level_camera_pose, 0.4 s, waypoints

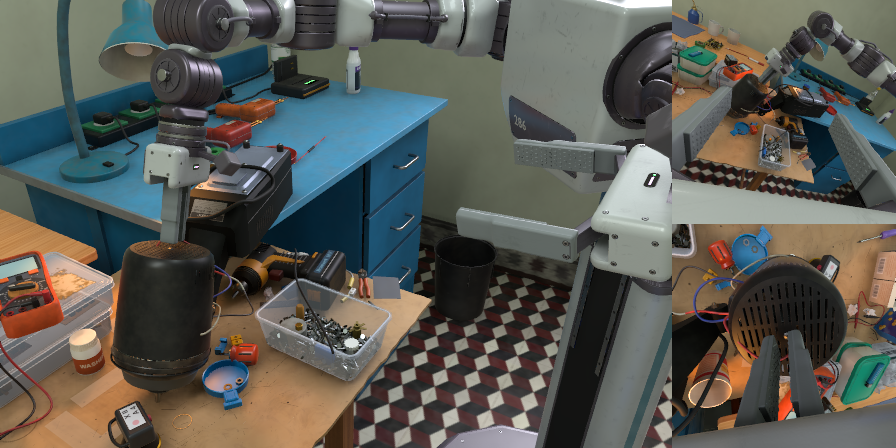R -232 418 689, -14 93 -32, -18 -35 -92, 11. L 141 213 444, -78 13 61, 58 -20 79, 104. Camera 639, 0 49 87, 100 1 0
R442605422486593468482465408011 L535553361422513561558480579104

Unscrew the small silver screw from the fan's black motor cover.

R442606420486594468482466408011
